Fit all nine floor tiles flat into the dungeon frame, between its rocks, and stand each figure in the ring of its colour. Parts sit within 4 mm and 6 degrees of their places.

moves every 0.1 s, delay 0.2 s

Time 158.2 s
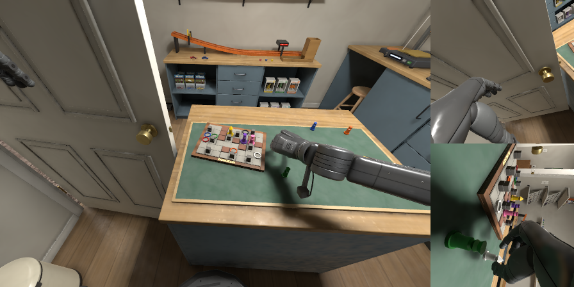C544 R563606355540563566414500551016t515525624i515569625m506543574r490540566l479539559e630563270 L406537317500600500514500401096t515512623i521394624m504394625r487393622l472396602e368538248

R504484506485500509500
R504483506484500510500
R504483506484500510500
R504485507483500510500e496492510
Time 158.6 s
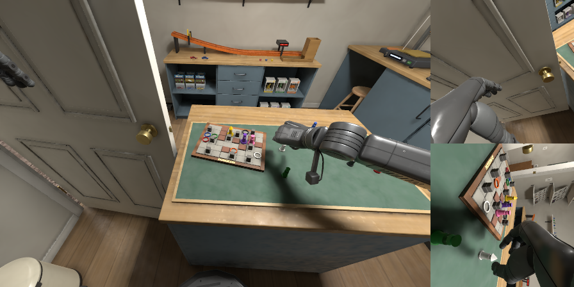C544 R564600357532579553414500551016t515525624i515569625m506543574r490540566l479539559e630560271 L406537317500600500514500401096t515512623i521394624m504394625r487393622l472396602e368538248

R503487507483500510500e495493512
R503489507483500510500
R504491506483500510500
R504492506484500510500
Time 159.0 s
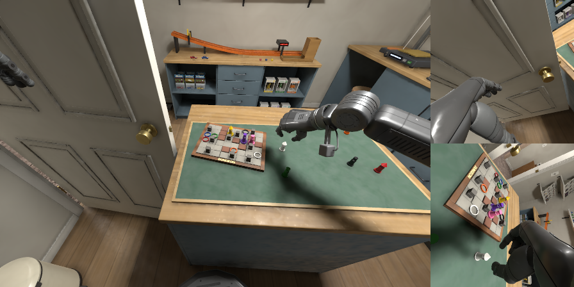C544 R565596359520592532414500551016t515525624i515569625m506543574r490540566l479539559e628557275 L406537317500600500514500401096t515512623i521394624m504394625r487393622l472396602e368538248

R504493506484500510500
R504495506485500509500
R503496505487500508500
R502497504490500506500
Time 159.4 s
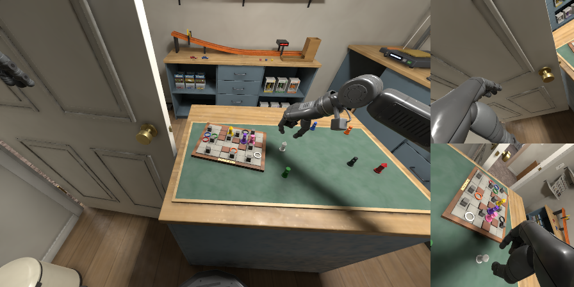C544 R566593361507599511414500551016t515525624i515569625m507543574r490540566l479539559e625557281 L406537317500600500514500401096t515512623i521394624m504394625r487393622l472396602e368538248

R502498502493500504500
R501498501496500503500
R500499499499500501500
R500499499
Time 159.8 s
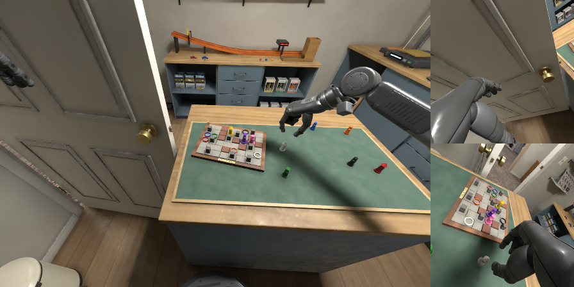C544 R567593362500600500414500551016t515525624i515569625m507543574r490540566l479539559e623558284 L406537317500600500514500401096t515512623i521394624m504394625r487393622l472396602e368538248

hold
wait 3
Rt500496501i500506501m499500504
Rt499485502i502515502m499505522
Rt500473501i505527501m497528544
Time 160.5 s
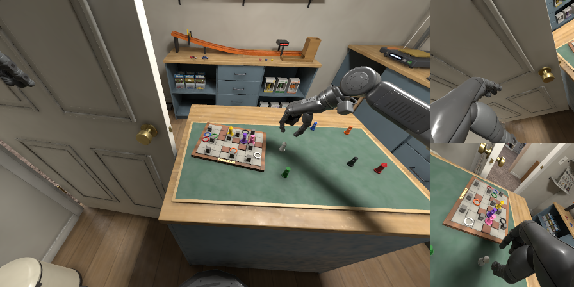C544 R567593362500600500414500551016t515525624i515569625m506543574r490540566l479539559e623558284 L406537317500600500514500401096t515512623i521394624m504394625r487393622l472396602e368538248

Rt500469498i505529498m497551545
Rt501476497i506520498m498555529
Ri505512497m502536508
Ri503505499m503519500
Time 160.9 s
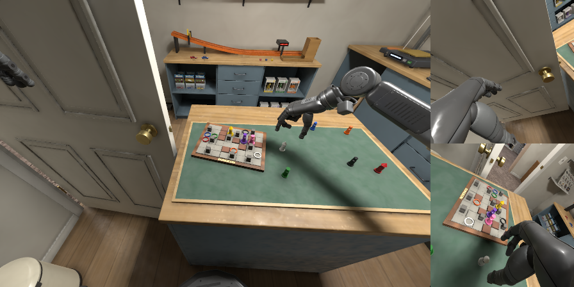C544 R567593362500600500414500551076t515497625i520598626m503578623r490540566l479539559e623558284 L406537317500600500514500401096t515512623i521394624m504394625r487393622l472396602e368538248

Rm503508499
Ri500499501m502500500
R500496499500501500500t500505501i500490501m501491500
R500493499500502500500t500511501i500488501m500488500
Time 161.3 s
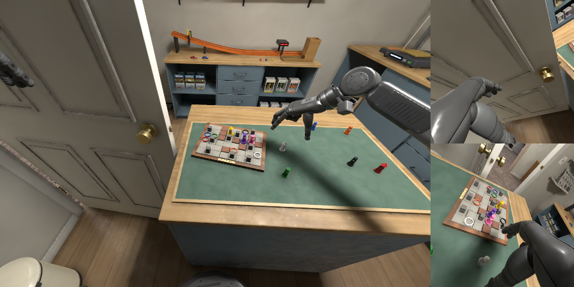C544 R567593362500600500414500551096t515488623i524606624m506606625r490540566l479539559e623558284 L406537317500600500514500401096t515512623i521394624m504394625r487393622l472396602e368538248

R500500500500503500500t499513501i500488500m500488500
R500516500500503500500t499513500i500490500m500488500
R501525499t500512500i500488500m500488500
R501523498t500513500i500488500m500488500
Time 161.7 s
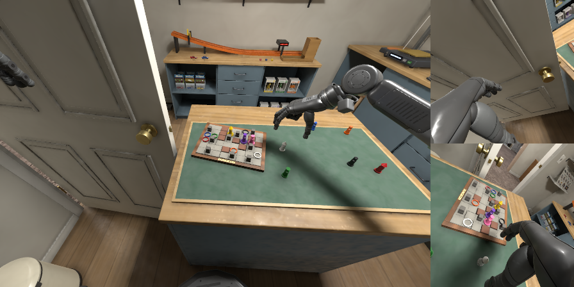C544 R567593362500600500416500554078t515500624i523592625m506592625r490540566l479539559e623558284 L406537317500600500514500401096t515512623i521394624m504394625r487393622l472396602e368538248

R500512499t500513500i500489500m500488500
R499505499t500511500i500488500m500488500
Rt500510500i500488500m500488500
Rt500509500i500493500m500495500
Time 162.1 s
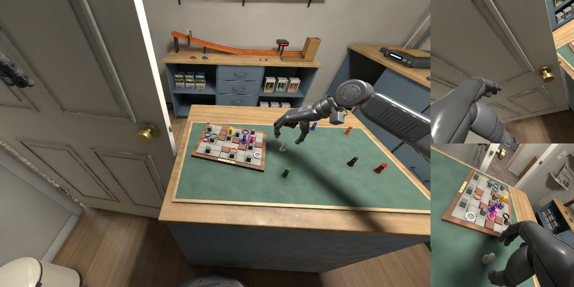C544 R567601362500600500416500554048t515515624i523578626m506577625r490540566l479539559e624560283 L406537317500600500514500401096t515512623i521394624m504394625r487393622l472396602e368538248

Rt500509500i500494500m500495500
Rt500501499i500498499m500497499
Rt501505499i500494499m500494499r500500498l500500498
R500501499t500502500i500499500m500499500r500500501l500500501
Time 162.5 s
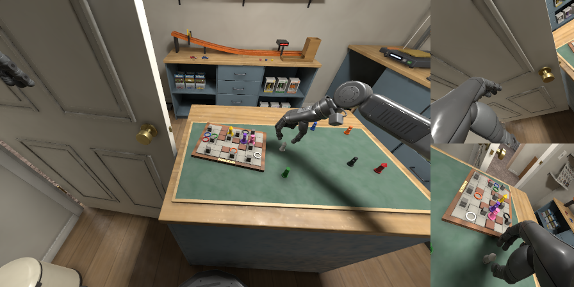C544 R567601362500600500416500554028t515525624i523568626m506569625r490540566l479539559e624560283 L406537317500600500514500401096t515512623i521394624m504394625r487393622l472396602e368538248

R500507498t500503500i500499500m500499500r499500500l500500501
R500513498t500498501i500501501m500501501r500500501
R500517498t500499500i500501500m500501500e501502498
R500517499t500503500i500497500m500497500e501501498
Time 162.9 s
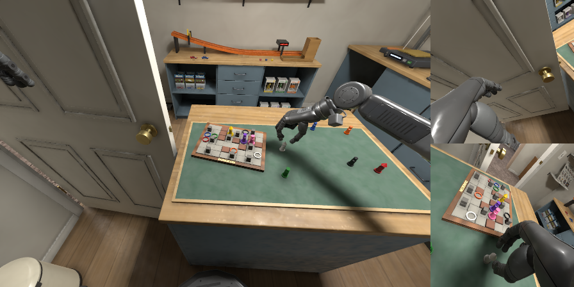C544 R567603362500600500416500554023t515528624i523566625m506566625r490540566l478539560e624561282 L406537317500600500514500401096t515512623i521394624m504394625r487393622l472396602e368538248

R500512499t500505500i500495500m500495500
R500507499
Rt500504500i500495500m500495500
R500500499t500504500i500495500m500495500
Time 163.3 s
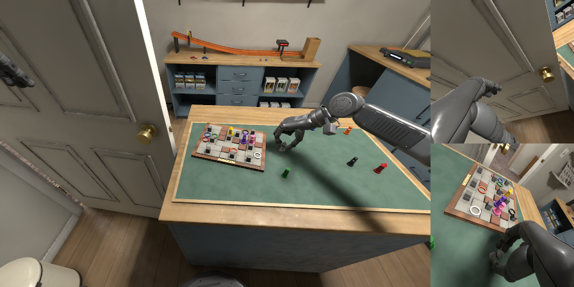C544 R567609361500600500416500554018t515530624i523563625m506563625r490540566l478539560e624562282 L406537317500600500514500401096t515512623i521394624m504394625r487393622l472396602e368538248

Rt500504500i500495500m500495500
Rt500504500i500495500m500495500
Rt500499500m500495500
Rt500503499i500498499m500499499
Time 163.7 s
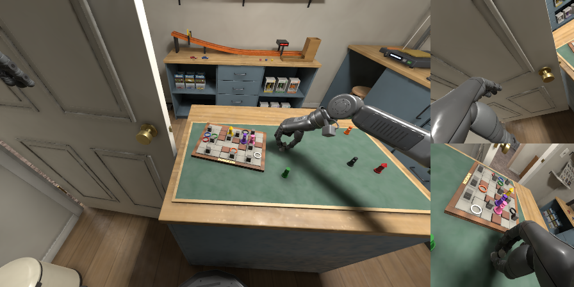C544 R567610361500600500416500554009t515533625i524558626m506557626r490540566l478539560e624562282 L406537317500600500514500401096t515512623i521394624m504394625r487393622l472396602e368538248

Rt500509497i499497498m500497498r500500498l500500498
Rt501515495i499496498m499497497r500500497l501500497
Ri499495498m499495497
R499490499i499494498r500500497l501501497
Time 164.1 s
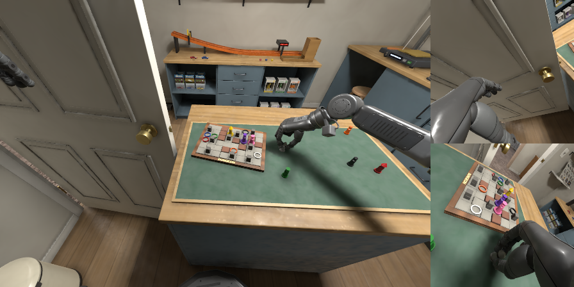C544 R567610361500600500416500554007t515534624i524556625m506556625r490540565l478539559e624562282 L406537317500600500514500401096t515512623i521394624m504394625r487393622l472396602e368538248

R497476498t501511497i499493498r500500497
R487465494500497500500l500500498
R474462489500494499500r500500497l500500498
R460471483500491499500
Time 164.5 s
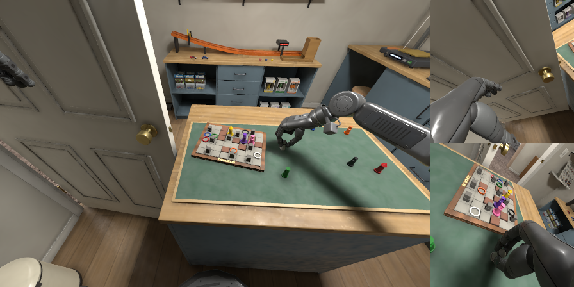C544 R566604361500600500416500554005t515536624i524557625m506556625r490540561l479540555e624560282 L406537317500600500514500401096t515512623i521394624m504394625r487393622l472396602e368538248

R453484481500490500500i498493497r500501497l500501498
R453501480500490500500e490499514
R459511483500491500500
R471517487500493500500r500501498l500501498
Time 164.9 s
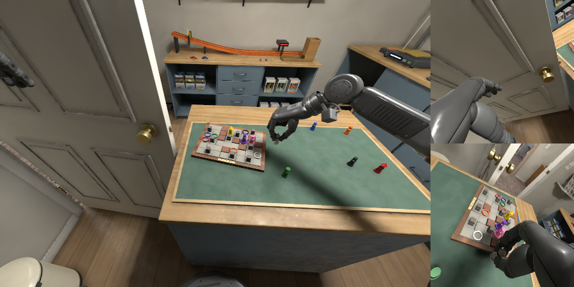C544 R550595355500600500410500543005t515536624i524556625m506555624r490541559l479540553e620559288 L406537317500600500514500401096t515512623i521394624m504394625r487393622l472396602e368538248

R484519493
R495514497500499501500
Rt502511496r499501499
hold
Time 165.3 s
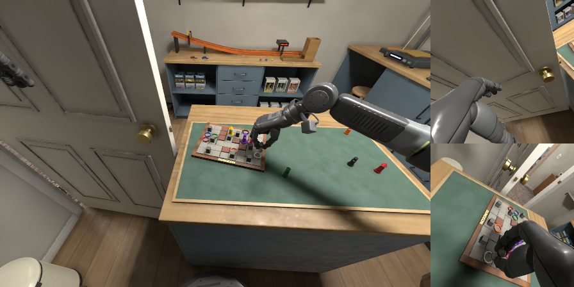C544 R540602351501600500407501536005t515536624i524556625m506555624r490542556l478541551e618561291 L406537317500600500514500401096t515512623i521394624m504394625r487393622l472396602e368538248

R500498499
hold
R500500499
R500502498
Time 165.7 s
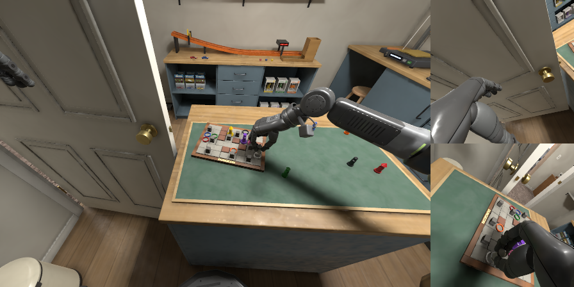C544 R540602351500600500407500536005t515536624i524557625m506555624r490542556l478542551e618561290 L406537317500600500514500401096t515512623i521394624m504394625r487393622l472396602e368538248

R501504498
R501504498
R501504499
R500505499i498492497m500496499r500501500
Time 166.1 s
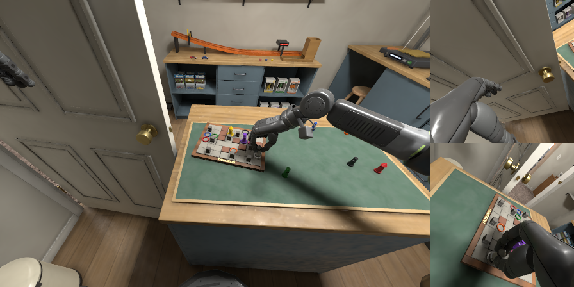C544 R540604350500600500407500536005t515536624i524557625m506555624r490542556l478542551e619561290 L406537317500600500514500401096t515512623i521394624m504394625r487393622l472396602e368538248

R500505499
R500503499
hold
hold
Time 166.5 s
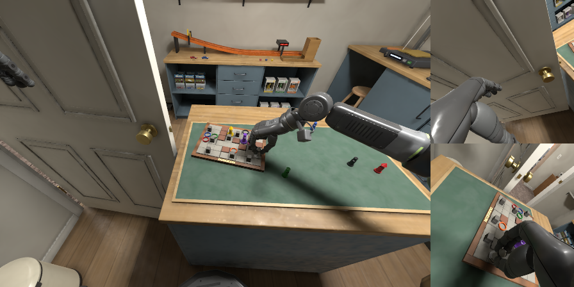C544 R540606350500600500407500536005t515536624i524557625m506555625r490543556l478542551e619562290 L406537317500600500514500401096t515512623i521394624m504394625r487393622l472396602e368538248

Rt501507498i498494498m500497499
R500498499500501500500t500502500i500499500m500499500
Rt500499500i500501500m500501500
Rt500499500i500501500m500502500
R501498499t500498500i500502500m500502500
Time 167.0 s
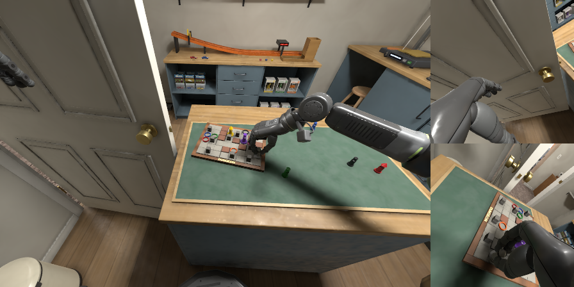C544 R540606350500600500407500537006t515535624i524557626m506556625r490543556l478542551e619562290 L406537317500600500514500401096t515512623i521394624m504394625r487393622l472396602e368538248

R501495499t500498500i500503500m500503500
R500486499t500493500i500508500m500509500r500499502l500499501
R500478499r500500504l501497503
R500476499t500496500r500499504l501498505
